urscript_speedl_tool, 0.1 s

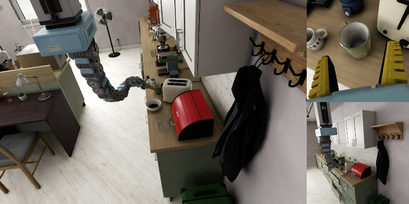R -124 1033 1552, 62 64 45, 59 -1 -81, 92. Base. Camera 2041, -7 62 78, 99 11 0

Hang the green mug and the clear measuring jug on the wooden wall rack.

speedl(in_tool([-0.014, -0.004, 0.141, 0.05, 0.00, 0.00]), a=5)
rq_move(0)
set_base([0.000, 0.000, 0.00])
